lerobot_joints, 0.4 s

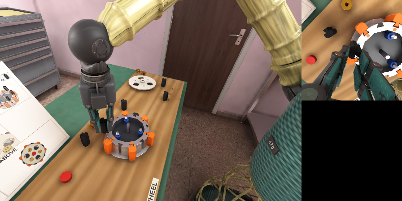R joints 132 5 50 92 137 63 116, 715 129 135, -1 0 -100, -83 -55 1, 20. Torso joints 509. Camera 518 389 463, 18 -78 -60, -95 -30 10
{"j1.pos": 131.8, "j2.pos": 4.7, "j3.pos": 49.9, "j4.pos": 92.2, "j5.pos": 137.1, "j6.pos": 62.6, "j7.pos": 116.2, "grip.pos": 18, "t1.pos": 509.2}

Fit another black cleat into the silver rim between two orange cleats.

{"j1.pos": 131.5, "j2.pos": 4.6, "j3.pos": 49.8, "j4.pos": 92.3, "j5.pos": 137.0, "j6.pos": 62.3, "j7.pos": 116.3, "grip.pos": 1, "t1.pos": 509.2}
